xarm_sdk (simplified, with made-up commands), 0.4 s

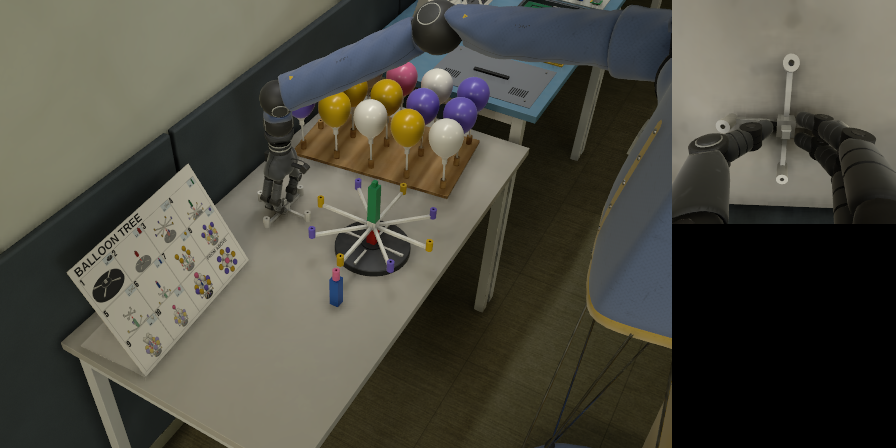R 983 -294 771, 0 -1 -100, 17 99 -1, 28, tips 0 -26 176, 15 24 178, -15 25 178. Base. Camera 217 1142 2138, 29 -69 -67, -92 -39 -1
arm.set_servo_cartesian([983.3, -294.4, 770.5, -179.7, -0.1, 170.3])
arm.set_gripper_position(157)
arm.move_thumb(0.0, -25.9, 176.1)
arm.move_index(15.2, 24.4, 178.1)
arm.move_middle(-15.2, 25.1, 177.9)
base.move(0.0, 0.0, 0.0)

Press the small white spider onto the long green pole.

arm.set_servo_cartesian([983.0, -293.5, 766.8, -180.2, -0.1, 170.3])
arm.set_gripper_position(66)
arm.move_thumb(0.0, -19.5, 176.8)
arm.move_index(15.2, 23.2, 178.2)
arm.move_middle(-15.2, 23.7, 177.8)
